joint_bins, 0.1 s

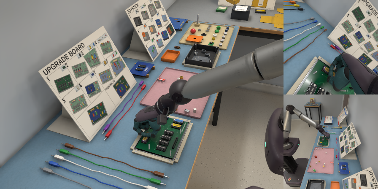R joints -67 39 -53 104 43 19 -8, 551 209 18, 0 0 -100, 100 1 0, 0, tips 17 40 107, 19 51 108, 7 44 69, -10 41 61, -21 40 55. Torso joints 596. Base. Camera 276 859 693, 33 -75 -57, -92 -39 -3

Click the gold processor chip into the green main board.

128 127 128 129 128 127 128 1 128 128 128 128 128 128 128 128 128 128 128 128 128 128 128 128 128 128 128
